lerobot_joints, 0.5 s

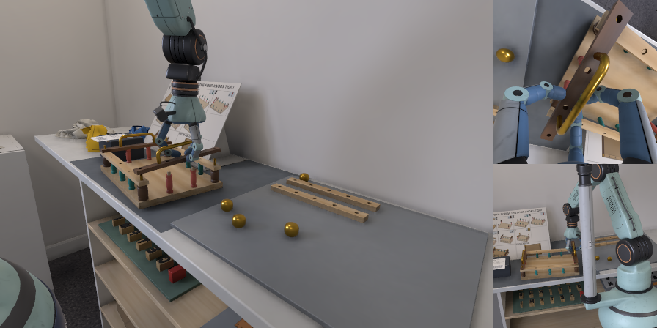R joints -24 23 111 -2 40 -58, 395 195 92, -3 2 -100, 11 99 2, 22, tips 0 -23 132, 13 11 130, -14 11 131. Torso joints 280. Base. Camera 33 -362 284, 69 66 -30, 70 -71 3
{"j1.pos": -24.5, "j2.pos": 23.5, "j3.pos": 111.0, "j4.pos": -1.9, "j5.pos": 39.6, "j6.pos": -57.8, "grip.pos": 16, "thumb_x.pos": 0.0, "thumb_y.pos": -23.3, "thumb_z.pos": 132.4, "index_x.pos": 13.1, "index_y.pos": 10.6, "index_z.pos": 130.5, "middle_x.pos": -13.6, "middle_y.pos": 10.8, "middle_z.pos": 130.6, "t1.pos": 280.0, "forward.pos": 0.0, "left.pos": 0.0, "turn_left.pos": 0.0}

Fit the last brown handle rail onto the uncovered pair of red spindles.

{"j1.pos": -22.8, "j2.pos": 25.5, "j3.pos": 108.5, "j4.pos": 2.7, "j5.pos": 42.9, "j6.pos": -62.5, "grip.pos": 5, "thumb_x.pos": 0.0, "thumb_y.pos": -18.3, "thumb_z.pos": 130.3, "index_x.pos": 12.6, "index_y.pos": 7.5, "index_z.pos": 129.4, "middle_x.pos": -13.5, "middle_y.pos": 6.9, "middle_z.pos": 129.6, "t1.pos": 280.0, "forward.pos": -0.2, "left.pos": -0.2, "turn_left.pos": 0.0}
